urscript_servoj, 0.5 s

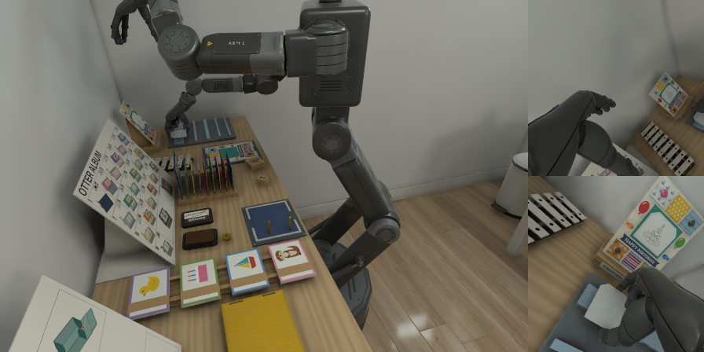R joints 39 24 -29 64 41 -56 -9, 609 -241 840, 0 0 -100, 94 34 0, 43, tips 15 7 125, 15 86 126, 6 44 70, -10 40 62, -21 40 56. L joints 89 4 -48 76 43 -105 47, 562 -6 1267, 1 -5 -100, -100 6 -2, 96, tips 15 12 123, 21 -106 124, 4 -106 125, -13 -107 122, -28 -104 102. Torso joints 384. Base. Camera 56 984 1419, 12 -83 -54, -99 -11 -5
servoj([0.6870, 0.4141, -0.5127, 1.1101, 0.7117, -0.9751, -0.1524]) # right
rq_move(140) # right
set_thumb([0.015, 0.007, 0.125]) # right
set_index([0.015, 0.086, 0.126]) # right
set_middle([0.006, 0.044, 0.070]) # right
set_ring([-0.010, 0.040, 0.062]) # right
set_little([-0.021, 0.040, 0.056]) # right
servoj([1.5453, 0.0742, -0.8340, 1.3227, 0.7429, -1.8327, 0.8276]) # left
rq_move(0) # left
set_thumb([0.015, 0.012, 0.123]) # left
set_index([0.021, -0.106, 0.124]) # left
set_middle([0.004, -0.106, 0.125]) # left
set_ring([-0.013, -0.107, 0.122]) # left
set_little([-0.028, -0.104, 0.102]) # left
set_torso([0.384])
set_base([0.000, 0.000, 0.0000])

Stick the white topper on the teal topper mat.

servoj([0.4283, 0.5102, -0.5064, 1.6373, 0.5627, -1.1321, 0.1324]) # right
rq_move(179) # right
set_thumb([0.015, 0.010, 0.125]) # right
set_index([0.015, 0.082, 0.126]) # right
set_middle([0.006, 0.044, 0.069]) # right
set_ring([-0.010, 0.041, 0.061]) # right
set_little([-0.021, 0.040, 0.055]) # right
servoj([1.5452, 0.0744, -0.8340, 1.3217, 0.7428, -1.8319, 0.8269]) # left
set_base([0.000, 0.000, 0.0001])
